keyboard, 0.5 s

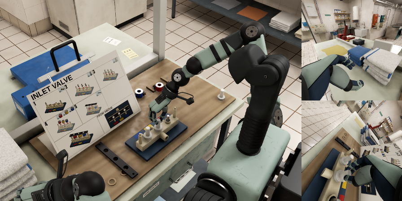R 33 945 904, 0 100 0, -90 0 -44, 10, tips 12 28 104, 20 51 106, 5 50 105, -9 35 48. L -322 791 494, -32 71 62, 89 0 46, 44, tips 13 -11 104, 19 -67 105, 5 -68 105, -8 -33 56. Camera 1060, 0 68 73, 100 0 0

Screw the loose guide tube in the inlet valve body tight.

R> s2 e54 x10
